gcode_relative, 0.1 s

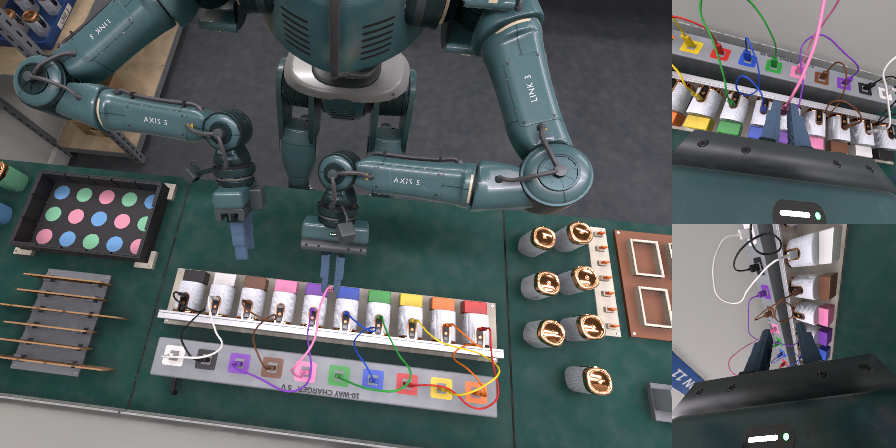R 443 -129 192, 73 12 -67, -67 -6 -74, 34. L 488 34 172, 78 1 -62, 1 -100 0, 11. Base. Camera 606 63 825, -34 -5 -94, -13 99 -1

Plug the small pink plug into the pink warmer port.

T1 G91 G1 X-3.0 Y-15.9 Z-14.1 A-8.0 B-2.0 C8.0 S33.8
T2 G91 G1 X2.9 Y-16.3 Z-0.9 A0.0 B0.0 C0.0 S0.0
